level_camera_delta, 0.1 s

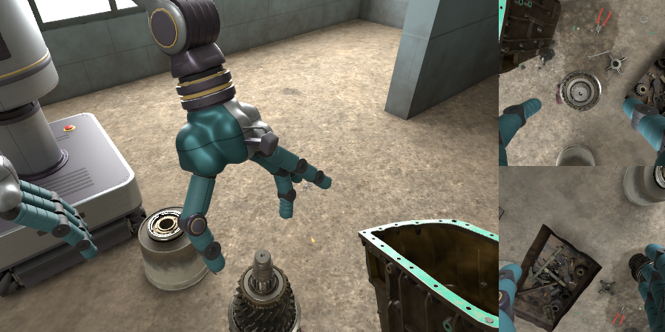R -434 483 360, 0 100 0, 82 0 57, 202, tips 0 -119 232, 37 116 235, 0 116 235, -37 116 235. L -14 451 400, 23 93 -27, -73 -1 -68, 139, tips 0 85 232, 37 -164 206, 0 -83 234, -37 -164 206. Camera 1004, -3 61 79, 100 4 0

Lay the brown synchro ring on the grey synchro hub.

R500500500500500500500 L512536487498500497501t500500500i500499499m500500500r500500500
